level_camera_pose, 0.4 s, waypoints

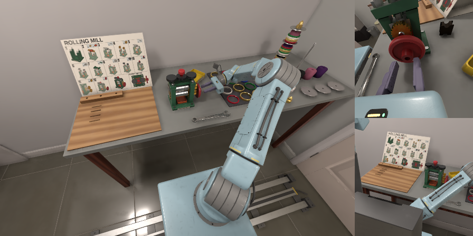R 148 487 622, -93 26 -24, -25 0 97, 33. Base. Camera 556, 0 78 63, 100 0 0
R537622405407526476475500597033 B500500500

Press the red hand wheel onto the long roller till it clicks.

R549612408407526476475500597055
